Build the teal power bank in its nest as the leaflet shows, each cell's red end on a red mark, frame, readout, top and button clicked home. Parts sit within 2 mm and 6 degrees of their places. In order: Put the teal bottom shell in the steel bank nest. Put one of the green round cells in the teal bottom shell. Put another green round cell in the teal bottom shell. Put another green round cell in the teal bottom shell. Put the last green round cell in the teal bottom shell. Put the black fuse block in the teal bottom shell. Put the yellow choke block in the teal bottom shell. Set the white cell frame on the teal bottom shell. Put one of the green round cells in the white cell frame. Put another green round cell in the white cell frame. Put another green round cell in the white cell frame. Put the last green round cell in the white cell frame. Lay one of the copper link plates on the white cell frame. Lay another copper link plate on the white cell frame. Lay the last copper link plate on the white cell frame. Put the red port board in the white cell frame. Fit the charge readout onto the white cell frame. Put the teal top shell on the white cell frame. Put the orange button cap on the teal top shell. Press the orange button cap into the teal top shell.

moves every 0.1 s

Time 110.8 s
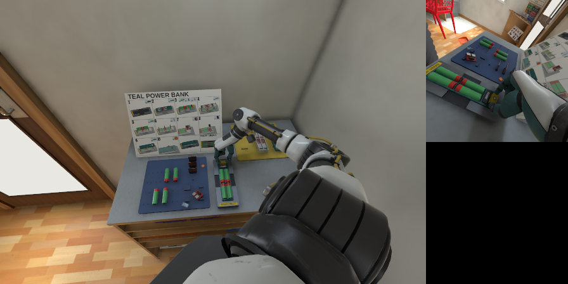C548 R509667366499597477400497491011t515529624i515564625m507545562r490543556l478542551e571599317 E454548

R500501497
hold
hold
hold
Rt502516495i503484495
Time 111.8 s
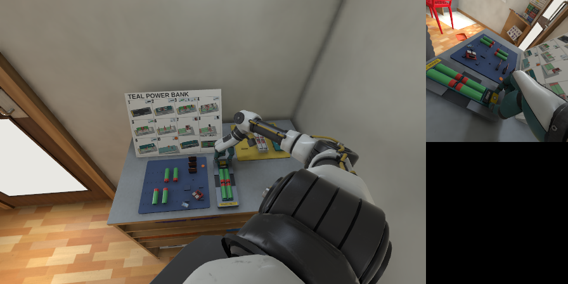C548 R509667366499598481400497491014t515527624i515567626m507545562r490543556l478542551e573597316 E454548

Rt500492500m500498507r500499504l501497503
Rt500496500i500503500m500498508r500498507l501498505
Rt499500500m499500506r500500504
Rt500502500m499501505
R499497499i500499500r500500502l500500502
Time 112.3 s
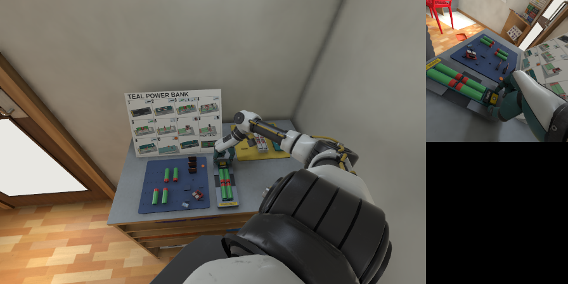C548 R509668366499598480400497491022t515521624i515573626m506543572r490541562l479539556e573597316 E454548

R500490500500502499500t500501500m500500502r500500502
R502483502499505498500r500500502l500500502
R505484506497512497500r500500502
R508491509495519495500l501500502
R512497513495525492500r500499501
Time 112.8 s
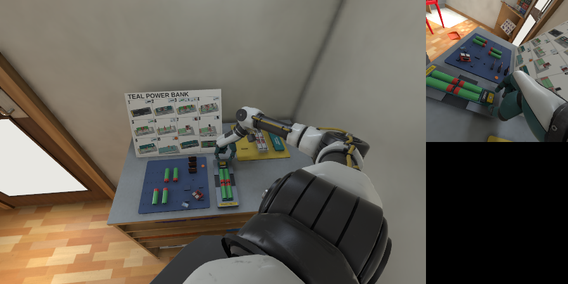C548 R510663368499598478400500502021t515522624i515572626m506543574r490541565l478539559e577590318 E454548

R513499516495529490500r500499501
R513498519496532488500
R513498520496533487500
R512498521498533487500
R511499521500533487500
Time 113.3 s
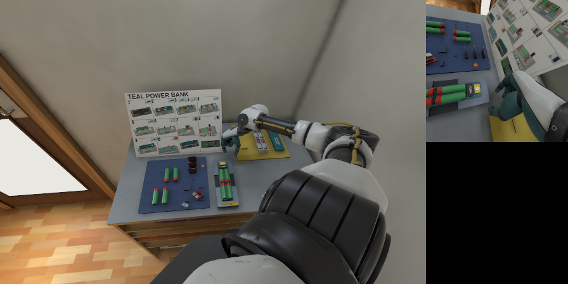C548 R518663378504595469419522555021t515522624i515572626m506543574r490540566l479539560e579586318 E454548

R511499521503532487500
R511498521504532487500
R511498520506532488500
R512499520507532489500
R514499518509532491500
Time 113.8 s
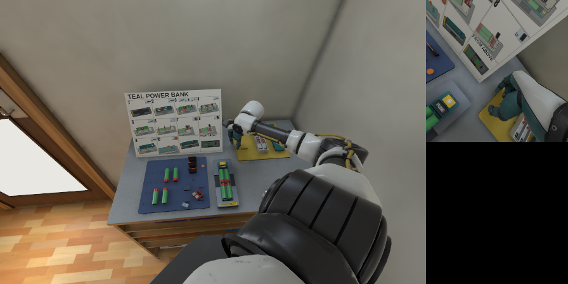C548 R524663389507596472465528589021t515522624i515572626m506543574r490540566l479539560e576595315 E454548

R516499516510532492500
R519499512511533494500
R521499510511533495500
R523499507511533497500
R524499505512533499500
